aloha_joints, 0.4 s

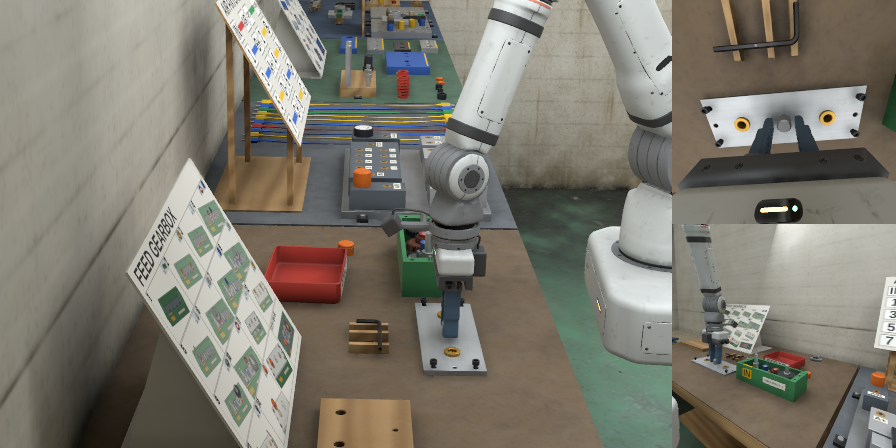R joints -31 26 132 0 22 26, 389 197 26, 0 0 -100, 9 -100 0, 30. Torso joints 525. Base. Camera 408 1660 672, 9 -94 -33, -99 -10 1
[-0.541, 0.453, 2.303, -0.004, 0.384, 0.456, 0.28, 0.525, 0.000, 0.000, 0.000]

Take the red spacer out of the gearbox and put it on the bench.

[-0.529, 0.365, 2.302, -0.003, 0.473, 0.470, 0.29, 0.525, 0.000, 0.000, 0.000]
